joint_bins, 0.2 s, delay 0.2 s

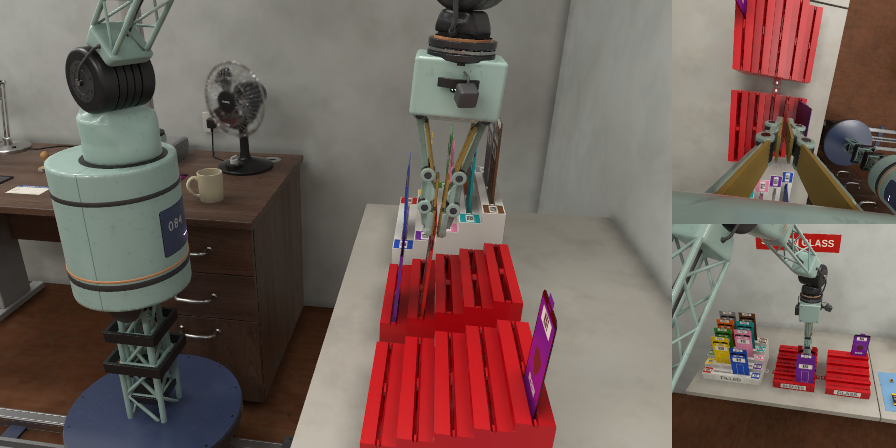R joints 26 39 93 -2 51 65, 748 -356 203, -6 0 -100, -100 -1 6, 6. Torso joints 163. Base. Camera 731 -1137 535, -16 90 -40, 99 17 0

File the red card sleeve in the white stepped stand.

128 128 128 128 128 128 0 128 128 128 128
